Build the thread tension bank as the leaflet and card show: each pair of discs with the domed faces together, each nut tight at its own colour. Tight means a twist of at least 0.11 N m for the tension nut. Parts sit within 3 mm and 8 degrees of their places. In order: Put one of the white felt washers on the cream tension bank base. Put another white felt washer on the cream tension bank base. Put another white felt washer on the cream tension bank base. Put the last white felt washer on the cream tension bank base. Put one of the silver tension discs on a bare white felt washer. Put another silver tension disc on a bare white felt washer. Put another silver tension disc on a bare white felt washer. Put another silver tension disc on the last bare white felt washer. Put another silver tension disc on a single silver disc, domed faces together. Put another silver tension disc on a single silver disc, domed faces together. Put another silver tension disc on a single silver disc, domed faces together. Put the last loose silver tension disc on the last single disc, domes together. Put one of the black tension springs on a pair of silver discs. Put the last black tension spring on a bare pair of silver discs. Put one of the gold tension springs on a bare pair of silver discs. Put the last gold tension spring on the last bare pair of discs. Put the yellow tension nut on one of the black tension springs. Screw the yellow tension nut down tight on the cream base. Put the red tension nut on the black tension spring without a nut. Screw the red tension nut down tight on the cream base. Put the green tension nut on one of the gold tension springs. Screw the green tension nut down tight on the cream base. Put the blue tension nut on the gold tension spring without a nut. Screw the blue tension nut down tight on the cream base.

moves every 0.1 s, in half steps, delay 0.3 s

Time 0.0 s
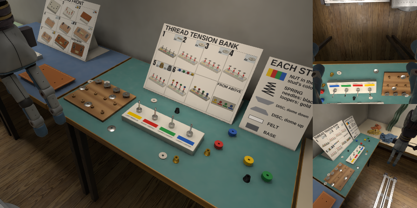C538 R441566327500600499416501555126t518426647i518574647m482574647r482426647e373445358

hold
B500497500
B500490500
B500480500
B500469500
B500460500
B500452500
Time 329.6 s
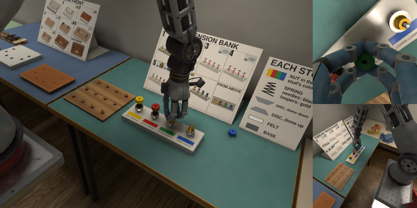C538 R521622392500600500538500408000t519494645i518506645m482507646r482495645e484476367

Rt500495501i500507501
Rt500499500i500501500r500498500
R500498500t500502500r500502500
R500488500
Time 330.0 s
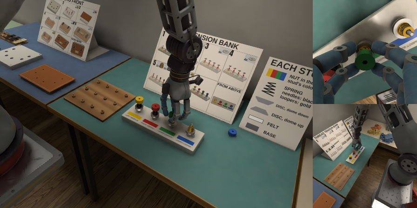C538 R522622392500600500545500411027t518478647i518521646m482519646r482479647e484476367

R500474500i500499500
R508458499
R522452499500498500500
R550458500500486500500
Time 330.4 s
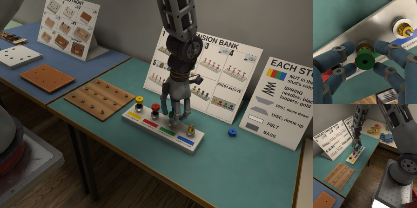C538 R522620392500600500545500411025t519480647i518521646m482520647r482479647e483475366

R574468501500472500500
R589480498500456500500
R591488496502440500500
R593496497502422500500
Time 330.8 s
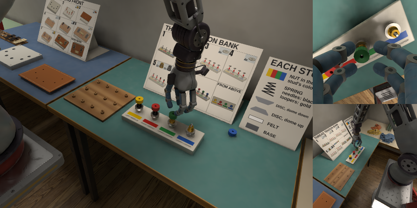C538 R531611392500600500554500416025t519480647i518520646m482520647r482480647e483472363

R593500499502412500500
R591504498500406498500
R591510496500404498500
R589518498502404500500
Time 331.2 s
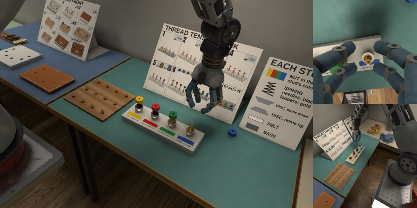C538 R551609392499600500589501455025t519480647i518520646m482520647r482480647e491480361

R587528498502404500500
R577542499502404498500
R563554499500408498500
R542558499500416498500
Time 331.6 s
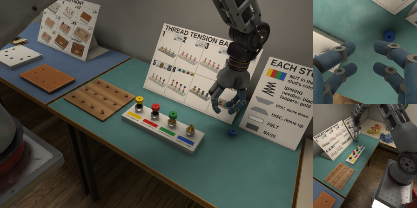C538 R567612391499600500599501514025t519480647i518520646m482520647r482480647e501493360

R524552501502428498500
R512542499502446498500
R504530500500462500500
R500514500500480500500
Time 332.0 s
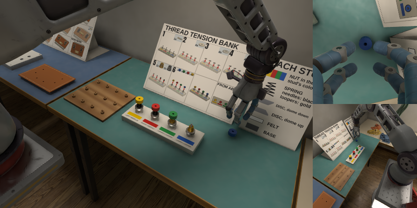C538 R579623391499600500571501570025t519480647i518520646m482520647r482480647e508508361

hold
hold
hold
R494512497
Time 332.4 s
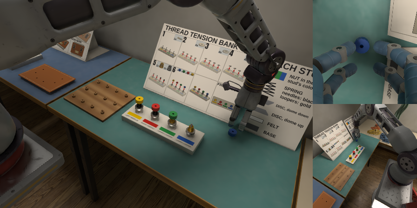C538 R580628391499600500553500585025t519480647i518520646m482520647r482480647e509511361

R491522495
R492528497
R496526500
R500530500
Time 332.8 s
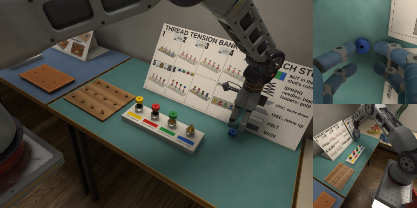C538 R579629391499600500553500585025t519480647i518520646m482520647r482480647e509512361

R500530500
R500528500
R500520500
hold
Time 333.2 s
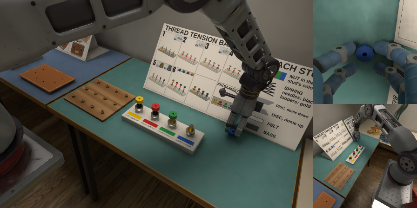C538 R578636390499600500553500585025t519480647i518520646m482520647r482480647e510516361

R500504500
hold
Rt500504500i500497500m500496500r500504500
Rt500506500i500495500m500495500r500505500
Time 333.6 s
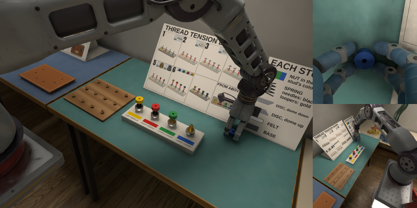C538 R578639390499600500553500585025t519480647i518520646m482520647r482480647e510518362

Rt500506500m500495500r500505500
Rt500506500i500495500m500495500r500505500
Rt500506500i500495500m500495500r500505500
Rt500506500i500495500m500495500r500505500
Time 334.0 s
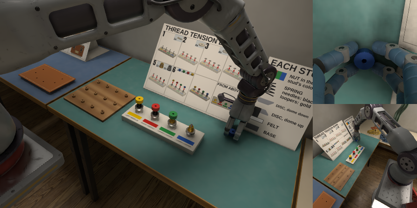C538 R578639390499600500553500585015t519485647i518516646m482516647r482484647e510518362

Rt500506500i500495500m500494500r500505500
Rt500506500i500495500m500494500r500505500
Ri500500499m500493500r500501500
Rt500504498i500496498m500495498r500504498
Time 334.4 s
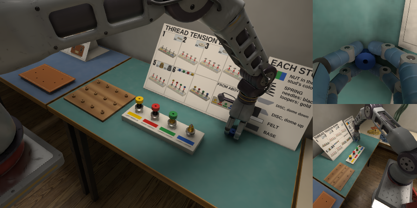C538 R578639391499600500553500585004t519492647i518512647m482511647r482489647e510518362

Rt499507496i500491496m500490495r500510496
Ri500490497
Rr500508497
Rt499506498m500492497
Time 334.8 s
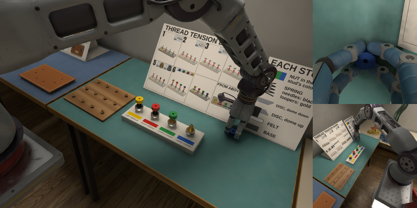C538 R578639390499600500553500585000t519495647i518509646m482508647r482492646e510518362

hold
R500498500
R500492500
R500484500
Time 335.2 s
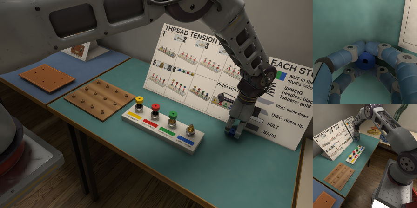C538 R578639390499600500553500585000t519495647i518508646m482508647r482494646e510518362

R500474500
R498462500500492500500
R496450500500480500500
R488444497500464500500
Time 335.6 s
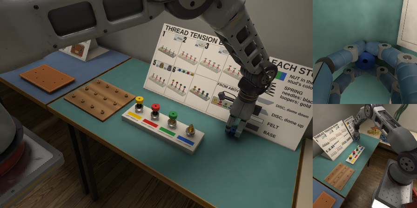C538 R578635390499600500553500585000t519495647i518508646m482507647r482494646e510516361

R480442496500450500500
R470444495500434500500
R459452493500420500500
R449462490500412500500
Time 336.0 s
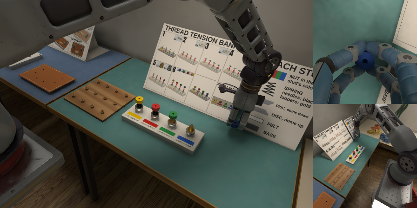C538 R576625390500600500531500595000t519495647i518508646m482507647r482493646e507505360

R443472489500410500500
R439482489500410502500
R437488489500410502500
R437494489502410500500
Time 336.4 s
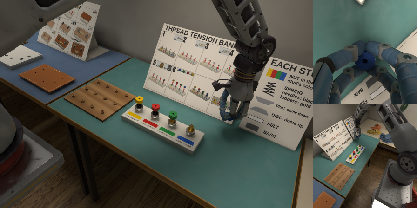C538 R566616388501600500470500596000t519495647i518508646m482507647r482493646e500492359

R435498486502408500500
R435500486500408502500
R437500489500410502500
R443500489500416500500
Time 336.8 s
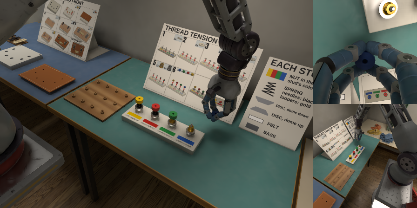C538 R552615385500600500418500557000t519495647i518508646m482507647r482493646e494482358

R453500490500426500500
R462500494500440500500
R474500495500456500500
R484500496500472502500
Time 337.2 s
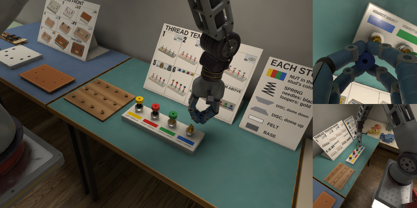C538 R540615383500600500400500500000t519496647i518508646m482507647r482493646e490476358

hold
R500500500500498500500
hold
hold
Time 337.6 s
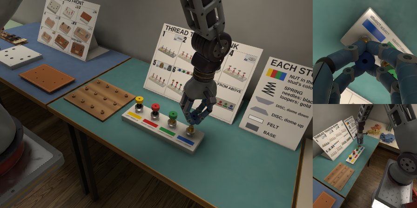C538 R537615382500600500403500477000t519496647i518508646m482507647r482493646e488475358

R500508500
R500518500
R500520500
R500516500
R500512500
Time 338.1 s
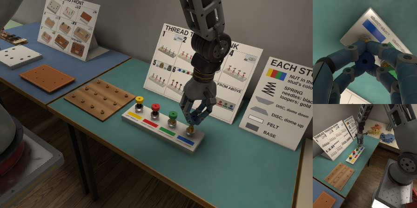C538 R537617382500600500403500477000t519496647i518508646m482507647r482493646e489476358

R500510500
R500508500
R500508500
R500508500
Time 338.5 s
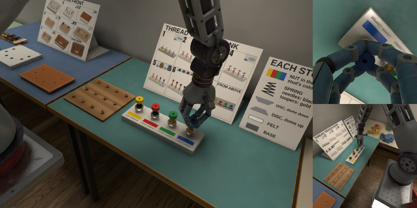C538 R537620382500600500403500477000t519496647i518508646m482507647r482493646e490478359

R502506500500508500500
R502504500500548500500
R500504500500594500500
R500502500500618500500
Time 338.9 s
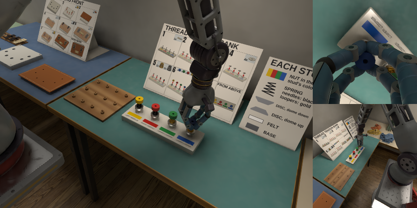C538 R537621382500600500402500479000t519496647i518509646m482507647r482493646e491479359

R500502500498624500500
R500504500498624500500
R500504500500624500500
R500502500500624500500
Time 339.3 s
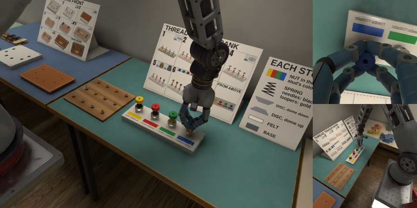C538 R537621382500600500415500552000t520496647i518509646m482507647r482494646e491479359

R500502500498624500500
R500502500498624500500
R500502500500624500500
R500502500500624500500
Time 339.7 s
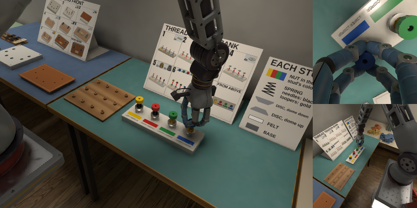C538 R537621382500600500487500599000t520496647i518509646m482507647r482493646e491479359

R500502500498624500500
R500502502498624500500
R500502502500624500500
R500502500500624500500
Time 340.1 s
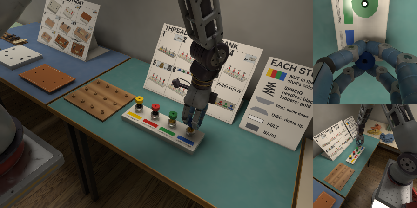C538 R537621382500600500577500564000t520496647i518509646m482507647r482493646e491479359

R502502500498624500500
R502502502498624500500
R500502502498624500500
R502502502500624498500
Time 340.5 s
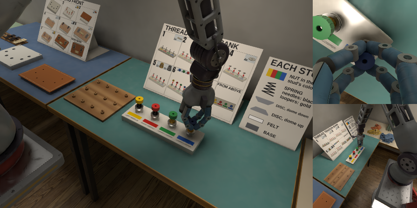C538 R537621382500600500600500491000t520496647i518508646m482507647r482493646e491479359

R502502502498622498500
R502502500498624500500
R502502502500624500500
R502502500500624500500
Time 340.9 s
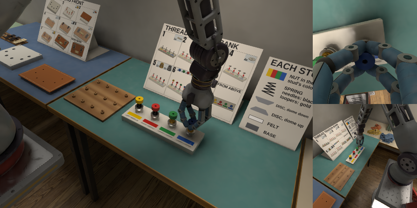C538 R536621382500600500556500417000t520496647i518508646m482507647r482493646e491479359

R502502500498624500500
R502502500498624500500
R502502500500616500500
R502502500500574500500
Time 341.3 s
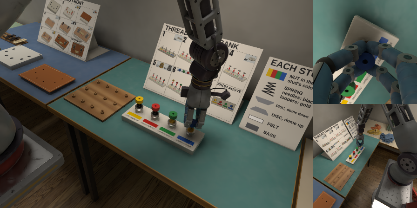C538 R536621382500600500460500408000t520496647i518509646m482507647r482493646e491479359

R502502500500530500500
hold
hold
Rr500506498
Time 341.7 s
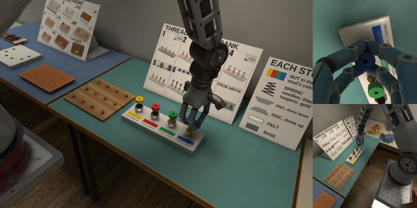C538 R537621382500600500424500434000t520496647i518509646m482507647r482493646e491479359

R500502500500498500500t499500499i500497499m500497498r500502499
Rt499493499i500503499m500504499r500495500
R502502500500490500500t499488500i500508500m500509500r500490501
R502500500500450500500t499488501i500509501m500510501r500490501
R500500500500406500500t499491501i500508501m500509501r500491501
R500500500500382500500t500497500i500504500r500497500
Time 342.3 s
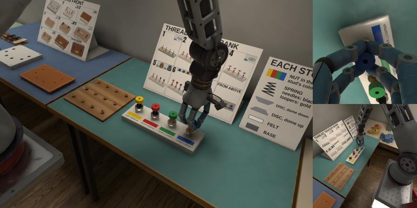C538 R537621382500600500425500433001t519493646i518510646m482509646r482492646e491479360

R500500500502378500500i500501500m500501500
R500498500502378500500t500501500i500499500
R500500500500378500500m500499500
R500500500500376500500
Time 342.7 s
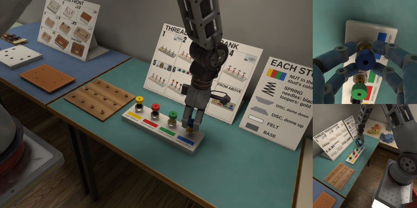C538 R537621382500600500483500401020t518482647i518518646m482518647r482482647e491479360

R500500500500378500500
R500500500502378500500
R500500500502378502500
R500500498500378500500
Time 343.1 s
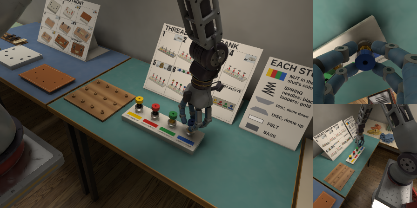C538 R537621382500600500566500425018t518483647i518517646m482518647r482482647e491479360

R500500500500378500500
R500500500502378500500
R500500500502378500500
R500500500500378500500
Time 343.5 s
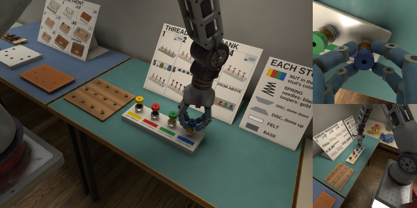C538 R537621382500600500600500504018t518483647i518517646m482517647r482482647e491479359

R500500500500376500500
R500500500500376500500
R500498500502378500500
R500500502500378500500
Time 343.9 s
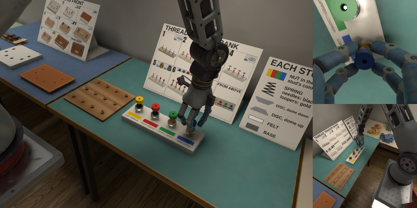C538 R537621382500600500550500587018t518483647i518517646m482517647r482482647e491479359

R500500500500378500500
R500500500500378500500
R500500500502378500500
R500500500500378500500
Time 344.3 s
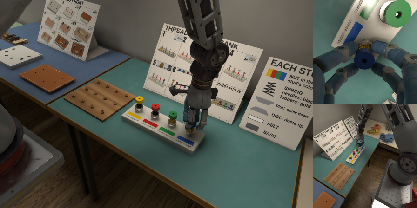C538 R537621382500600500464500593018t518483647i518517646m482517647r482482647e491479360

R500500500500378500500t500502500i500499500m500498500r500502500
R500500500500378500500t500505500i500495500m500494500r500505500
R500500500502386500500t500505500r500505500
R500500500500426500500t500505500i500495500m500494500r500505500
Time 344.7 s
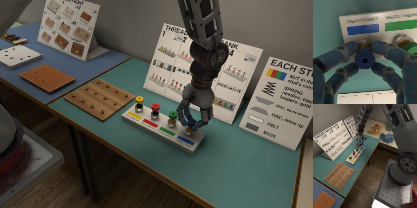C538 R537621382500600500409500541018t518483647i518517646m482517647r482482647e491479359

R500500500500472500500t500505500i500495500m500494500r500505500
Rt500505500i500495500m500494500r500505500
Rt500506500i500500499m500494500r500505500
R500500500500508500500t500502499i500497499m500496498r500502499
